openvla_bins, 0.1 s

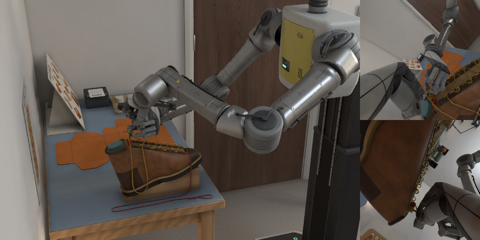R -169 46 1585, -81 30 -50, 58 40 -71, 0, tips 18 43 123, 19 57 124, 7 47 75, -11 44 67. L -158 19 1544, -32 80 51, 19 59 -79, 0, tips 22 -47 87, 18 -53 135, 7 -47 80, -11 -43 71. Base. Camera 935, -2 -91 -41

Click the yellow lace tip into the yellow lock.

129 126 127 128 128 128 0 128 128 128 128 128 128 128 128 128 128 128 128 128 134 121 130 137 132 0 128 128 128 128 128 128 128 128 128 128 128 128 128 128 128
